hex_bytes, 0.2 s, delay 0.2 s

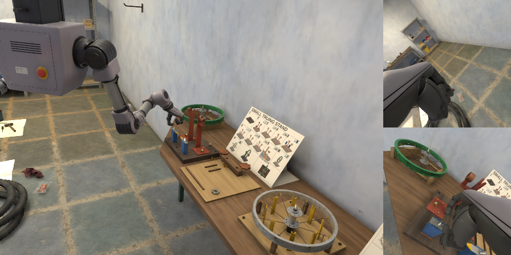R -53 735 1575, -2 100 -1, 90 3 44, 11, tips 16 28 108, 23 65 109, 5 44 74, -11 40 66, -27 37 60. L -887 588 1685, 0 100 0, 17 0 -99, 0, tips 21 -44 81, 20 -47 125, 5 -44 74, -11 -40 66, -27 -38 60. Base. Camera 871, 3 42 90, 100 -6 0

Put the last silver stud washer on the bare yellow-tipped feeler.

800800773800800800E3B800800800800800800800800800800800800800800800800800800800800800FFF800800800800800800800800800800800800800800800800800800
